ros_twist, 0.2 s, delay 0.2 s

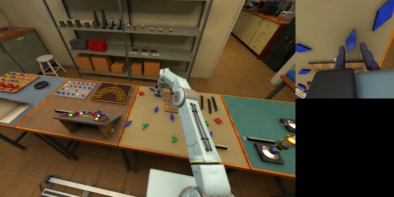R 747 232 43, -3 20 -98, 99 12 0, 34. Base. Camera 20 198 703, 70 12 -71, 17 -99 0

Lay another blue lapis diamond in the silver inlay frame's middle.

twist: {linear: {x: 0.005, y: 0.000, z: -0.050}, angular: {x: 0.00, y: 0.00, z: 0.00}}
gripper: {position: 0.034}
cmd_vel: {linear: {x: 0.000, y: 0.000}, angular: {z: 0.00}}
